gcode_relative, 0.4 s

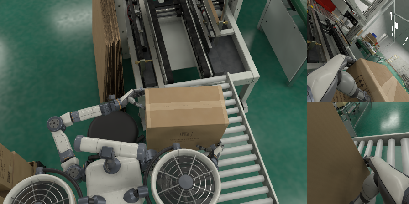R 169 -538 711, 78 26 -57, 12 -96 -27, 96, tips 15 -24 116, 21 117 117, 4 118 118, -12 118 114, -28 116 94. L 396 -216 947, -36 -92 -16, -93 36 4, 96, tips 17 9 124, 20 -101 125, 4 -107 125, -13 -107 122, -28 -104 102. Camera -412 -123 2335, 49 -8 -87, -18 -98 -1

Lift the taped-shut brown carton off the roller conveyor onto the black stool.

T1 M100 (index) -0.2 0.9 -0.2
T2 G91 G1 X0.0 Y0.0 Z0.0 A0.0 B0.0 C0.0 S83.1
T2 M100 (thumb) -1.1 2.3 -0.1
